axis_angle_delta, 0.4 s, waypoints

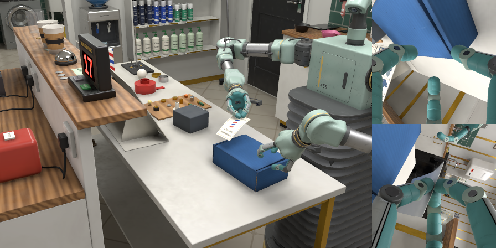R 467 -79 955, 44 87 -22, 35 6 94, 0, tips 0 -9 147, 6 4 147, -7 4 146. L 512 146 909, 7 -69 -72, -8 72 -69, 47, tips 0 32 147, 27 -15 147, -27 -16 147. Base. Camera 1263 981 1531, -43 -80 -42, -88 47 0

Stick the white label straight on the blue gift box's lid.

right position: 0.0 6.6 -2.7; rotation: 0.06 0.96 -0.29 5.1; gripper: 0.0; thumb: 0.0 0.5 -0.2; index: -0.6 -0.4 -0.3; middle: 0.5 -0.3 -0.3
left position: 0.0 0.2 0.0; gripper: 4.8; thumb: 0.0 0.0 0.0; index: 0.0 0.0 0.0; middle: 0.0 0.0 0.0
base: 0.0 0.0 0.0
